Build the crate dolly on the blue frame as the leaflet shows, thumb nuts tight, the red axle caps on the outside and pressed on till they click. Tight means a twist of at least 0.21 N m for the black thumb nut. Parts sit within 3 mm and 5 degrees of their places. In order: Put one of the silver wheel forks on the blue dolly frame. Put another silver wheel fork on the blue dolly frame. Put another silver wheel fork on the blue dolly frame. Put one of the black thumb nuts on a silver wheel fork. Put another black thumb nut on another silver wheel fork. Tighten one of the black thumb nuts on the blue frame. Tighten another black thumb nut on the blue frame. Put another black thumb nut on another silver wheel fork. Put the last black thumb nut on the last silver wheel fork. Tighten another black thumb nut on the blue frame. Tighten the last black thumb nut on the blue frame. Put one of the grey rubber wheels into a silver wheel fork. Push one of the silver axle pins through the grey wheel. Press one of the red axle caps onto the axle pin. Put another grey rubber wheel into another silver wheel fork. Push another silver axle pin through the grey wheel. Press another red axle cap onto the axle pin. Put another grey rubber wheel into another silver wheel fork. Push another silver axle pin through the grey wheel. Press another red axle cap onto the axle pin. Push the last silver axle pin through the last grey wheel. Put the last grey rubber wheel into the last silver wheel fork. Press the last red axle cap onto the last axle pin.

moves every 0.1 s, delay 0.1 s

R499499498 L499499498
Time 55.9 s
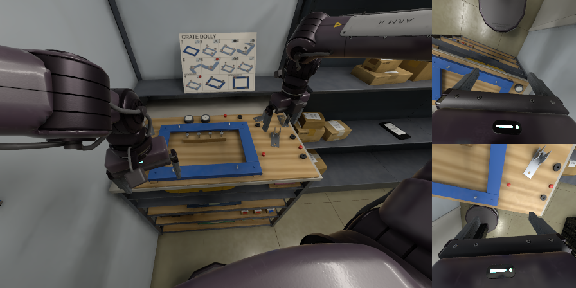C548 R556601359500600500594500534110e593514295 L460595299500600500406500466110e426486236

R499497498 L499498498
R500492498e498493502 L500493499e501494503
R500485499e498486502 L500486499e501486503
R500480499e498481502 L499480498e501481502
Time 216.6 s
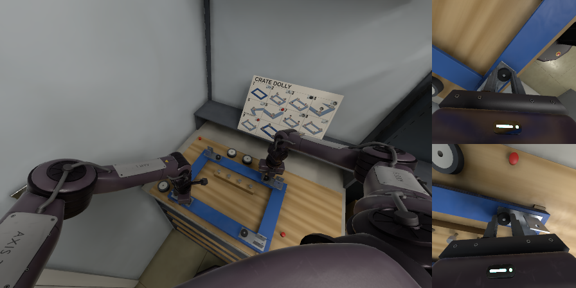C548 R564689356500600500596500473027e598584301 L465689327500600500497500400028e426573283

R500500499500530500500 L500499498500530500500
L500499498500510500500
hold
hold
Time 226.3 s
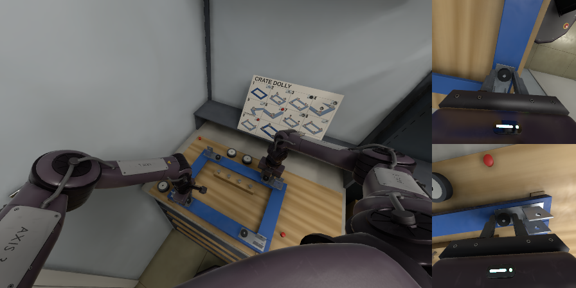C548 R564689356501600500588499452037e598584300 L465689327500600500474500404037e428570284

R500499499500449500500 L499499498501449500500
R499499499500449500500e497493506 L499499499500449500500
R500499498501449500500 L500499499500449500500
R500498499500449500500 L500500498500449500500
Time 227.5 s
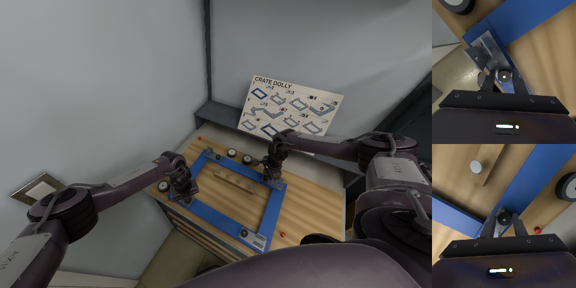C548 R564689356500600500473500596037e597577304 L465689327500600500587500549037e421590275

R499499499500449500500 L500499498500449500500
R500499498501449500500 L500499498500449500500
R500498498501449500500e496492506 L499499498500449500500
R500499498500449500500 L499499499501449500500
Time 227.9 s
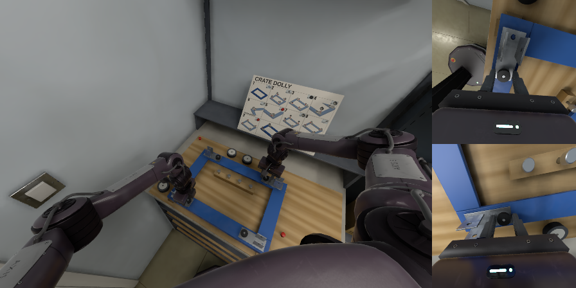C548 R564689356500600500413500549037e597575306 L465690327500600500527500596037e421595272

R499499500500449500500 L499499499500449500500
R499499499500449500500 L499500498500449500500
R499498498501449500500 L500500498500449500500
R500498498501449500500 L500499498500449500500
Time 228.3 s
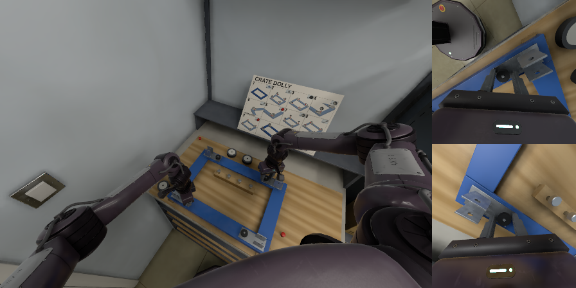C548 R564689356500600499404500473037e595571308 L465690327500600500451500587037e422601269

R500499498500449500500 L500499498500449500500
R499499499500449500500 L500499498500449500500
R499499500500448500500e491492508 L499499499500449500500
R500499499500449500500 L499499499501449500500e506507496
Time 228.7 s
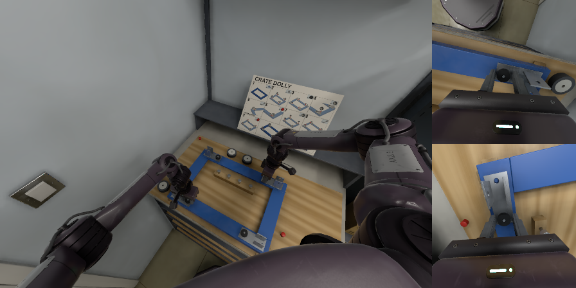C548 R564689356500600500451500413037e594569309 L465689327500600500404500527037e425605265

R500498499500461500500 L499500498501460500500
R499499498500481500500 L499499498500481500500
hold
R500499498 L500499499
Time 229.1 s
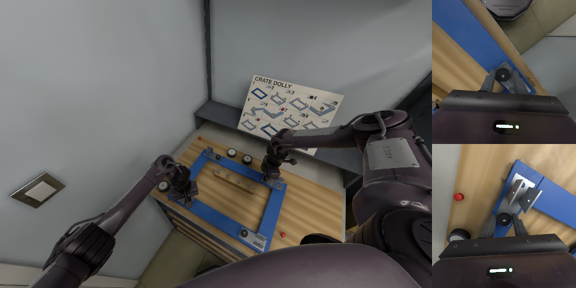C548 R564689356500600500505500400037e592566311 L465689327500600500404500472037e426608263

hold
R500498499500500500463 L500499499500500500463
hold
R499499499 L499499498
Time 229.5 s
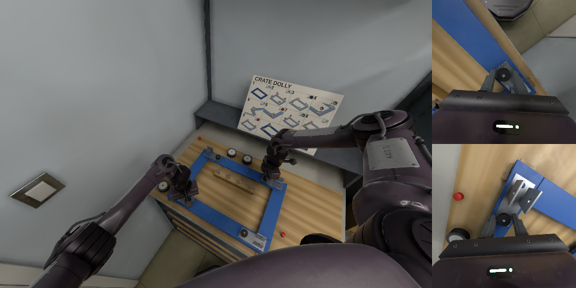C548 R564689356500600499505499400037e592566311 L465690327500600500404500472037e426608263

hold
hold
hold
hold
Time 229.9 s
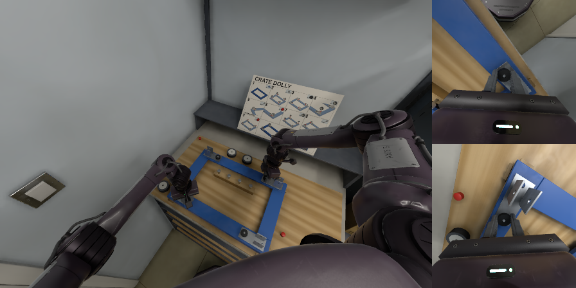C548 R564689356500600499505499400027e592566311 L465689327500600500404500472027e426608263

hold
R499499498501512500500 L499499499500512500500
R499499498501533499500 L499499499500533500500
R499499499500547499500 L499499499500547500500
R499499499500551500500 L499499499500550500500
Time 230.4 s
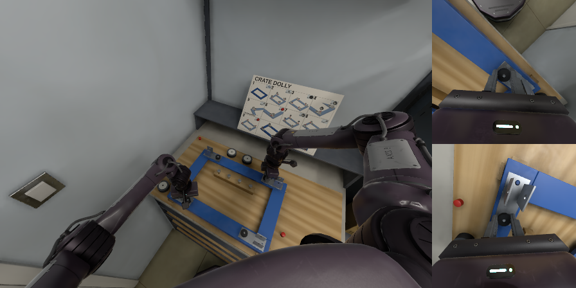C548 R564689356500600500482500402027e593567310 L465689327500600500400500495027e425607264

R499499499501552500500 L498499499500551500500
R499499499500551500500 L498499499500552500500
R500499499500551500500 L498499499500551500500
R500499499500552500500e500506498 L498499499500551500500
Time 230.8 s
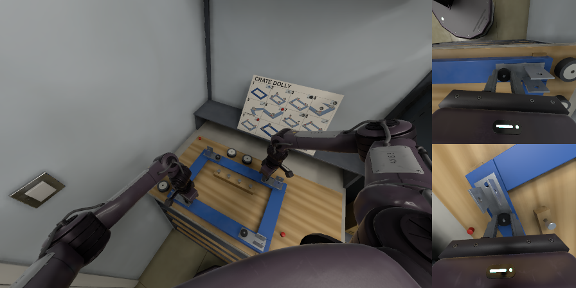C548 R564689356500600500418500443027e595571308 L465690327500600500426500567027e423602268

R500499500500551500500 L498499499500551500500
R500499500500551500500 L498499499500551500500
R500499500500552500500 L498499499500551500500
R500499500500552500500 L498499499500552500500
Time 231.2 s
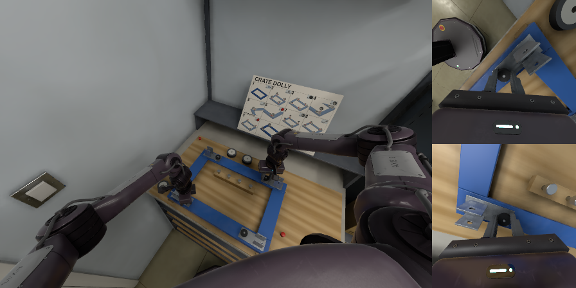C548 R564690356500600500401500517027e596573307 L465690327500600500494500600027e422598271

R501499500500551500500 L498499499500551500500
R501499499500551500500e498505501 L498499499500551500500
R501499499500552500500 L498499500500551500500e502484510
R501499499500552500500 L498499500500551500500
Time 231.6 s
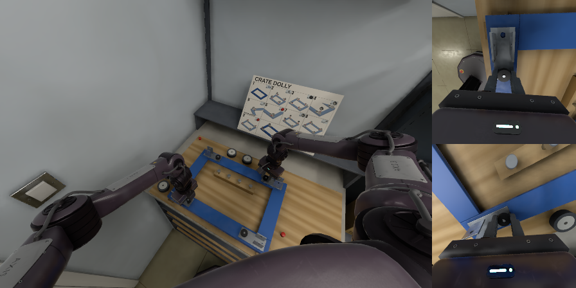C548 R564689356500600500443500582027e597576306 L465690327500600500566500575027e421593274

R501499499500551500500 L498499500500552500500
R501499499500551500500 L498499500500551500500
R501499499500552500500 L498499500501551500500
R501499498500551500500 L499500500501551500500
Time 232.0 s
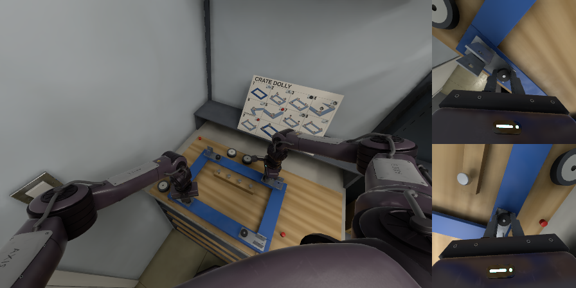C548 R564689356500600500518500598027e597578304 L465690327500600500600500506027e421586277

R501500498500551500500 L499500500501552500500
R501500498500551500500 L499500500501552500500
R501500498500552500500e498505499 L499500500501551500500
R501500498500552500500 L499500500501551500500
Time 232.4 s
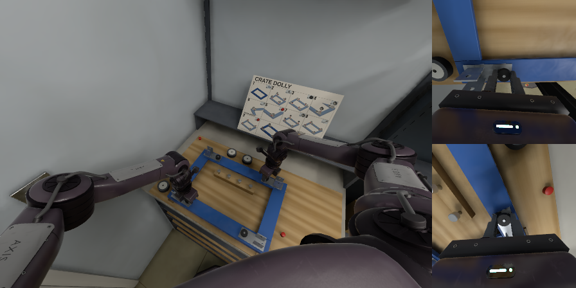C548 R564690357500600500582500558027e597582302 L465690327500600500575500433027e423580280

R501500498500551500500 L499500499501551500500
R500500498500551500500 L500500499500552500500
R500500497500551500500 L500500499500552500500
R500500498500551500500 L500500499500551500500
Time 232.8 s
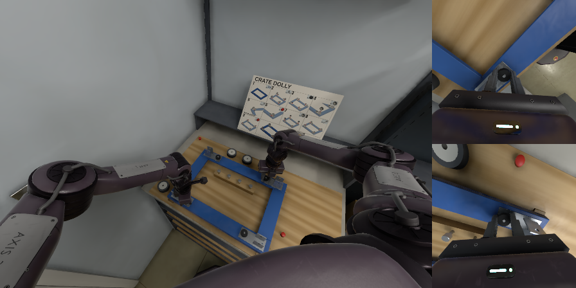C548 R564690357500600500598500483027e598584301 L465690327500600500506500400027e426574283

R500500498500540500500e498504500 L500500499500539500500
R500500498500519500500 L499500499500519500500
hold
hold
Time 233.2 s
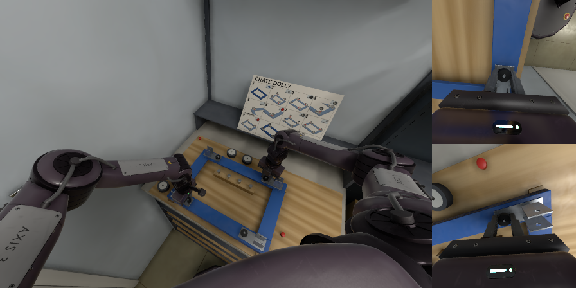C548 R564689357500600500574500433027e598585300 L465690327500600500452500412027e429569285

R499500498500500500510 L499500499500500500510
hold
hold
hold
L500499498
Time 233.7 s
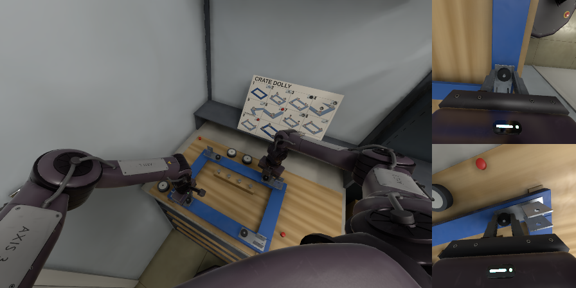C548 R564689356500600500574500433029e598585300 L465690327500600500452500412037e429569285

hold
R499498498500496500500 L500499498501496500500
R499498498500478500500 L500499498500478500500
R499498499500459500500 L500499498500459500500
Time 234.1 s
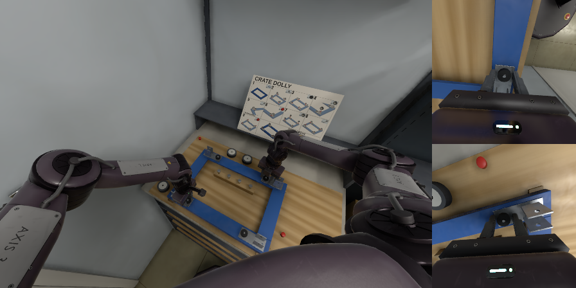C548 R564690356500600499579499438037e598585300 L465690327500600500458500409037e428569284

R499498499500450500500 L499499499500450500500
R500498499500449500500 L499500499500449500500
R500499499500449500500 L499500498501449500500
R500499499500449500500e497493506 L499499498501449500500
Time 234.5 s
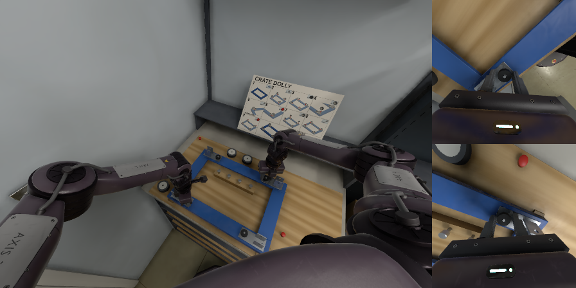C548 R564689356500600500600500508037e598583301 L465690327500600500531500405037e425575282

R500499498500449500500 L499499498500449500500
R500498499500449500500 L500499498500449500500
R499499499500449500500 L500500498500449500500
R499499498501449500500 L499500499500449500500
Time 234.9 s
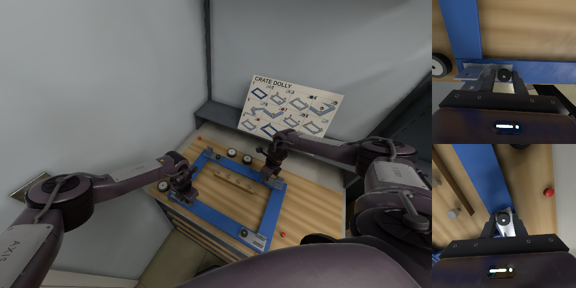C548 R564689356500600500565500576037e597580303 L465690327500600500589500455037e422582279

R499498498500448500500 L499499499500449500500
R500498498500448500500 L499499498501449500500
R499499499500449500500e495494506 L499500498500449500500
R499499498500449500500 L500499499500449500500
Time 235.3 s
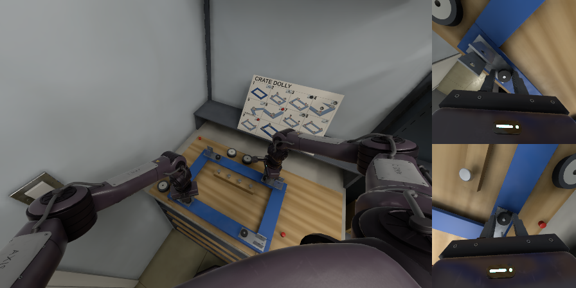C548 R564689356500600500492500600037e597578304 L465690327500600500595500531037e421588276

R499498499500449500500 L500499499500449500500
R500499499500449500500 L499500498500449500500
R500499499501449500500 L500499498500449500500
R500499498501449500500e496493506 L500499498500449500500
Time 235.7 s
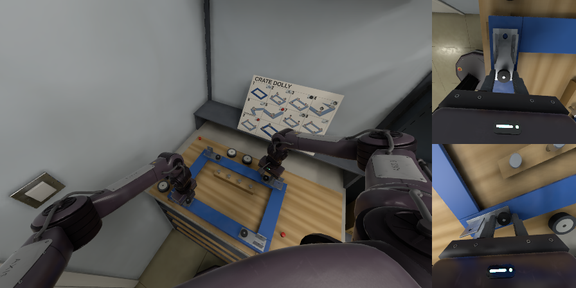C548 R564690356500600500424500565037e596576305 L465690327500600500546500589037e421594273

R500498499500449500500 L499499498501449500500
R499498499500448500500 L499500499500449500500
R499499498500448500500 L499500499500449500500
R499499498500449500500 L500499498500449500500e506507497
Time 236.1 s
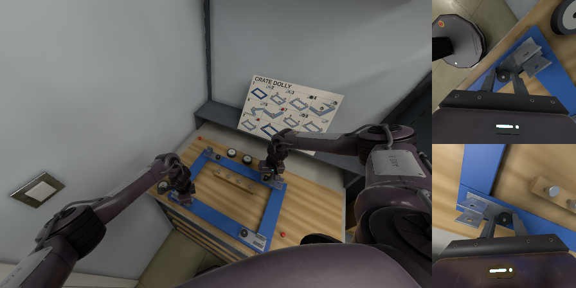C548 R564689356500600500400500492037e596572307 L465690327500600500470500595037e422599270

R500499499500449500500 L500499498500449500500
R500499499500449500500 L500499498500449500500
R499498499500449500500 L500499498500449500500
R499498498500449500500e493493507 L499499499500449500500
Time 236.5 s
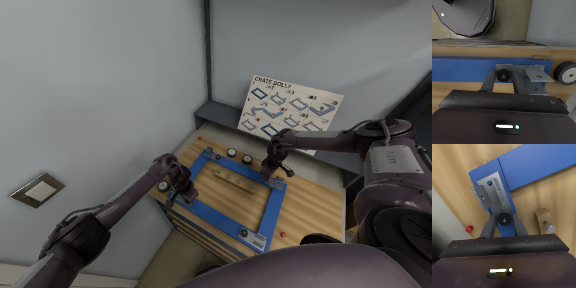C548 R564689356500600499435500424037e594570309 L465690327500600500411500546037e423603267

R499499498501449500500 L499499499500449500500
R500499499500452500500 L499499498500452500500
R500499498500471500500 L500499498501470500500
R499498499500490500500
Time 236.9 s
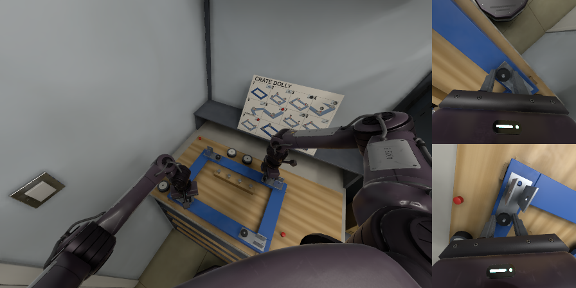C548 R564689356500600500501500400037e593567311 L465690327500600500403500476037e426608263

L499499498500499500500
hold
R500499498500501500463 L499499499500500500463
hold
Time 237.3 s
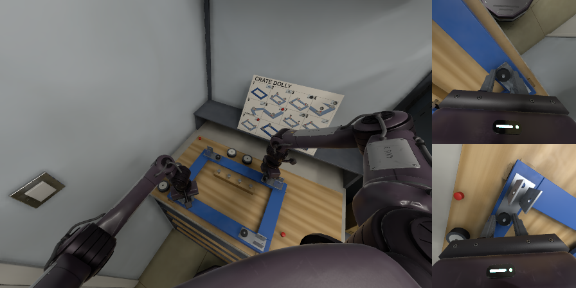C548 R564689356500600500505500400037e593566311 L465690327500600500404500472037e426609263

hold
R499499499
hold
hold
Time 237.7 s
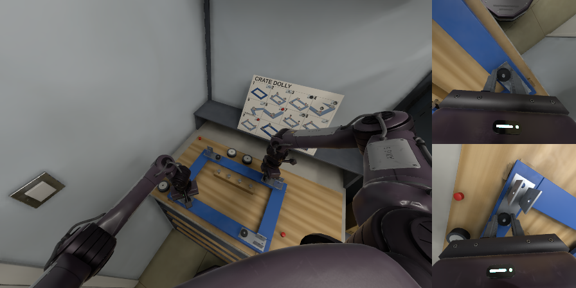C548 R564689356500600500505500400027e593566311 L465690327500600500404500472027e426609263

R499499499500503500500 L499500498500504500500
R499499499500522500500 L499500498500523500500
R499499499500543500500 L499500498500542500500
R499499499500552500500 L499500498500550500500
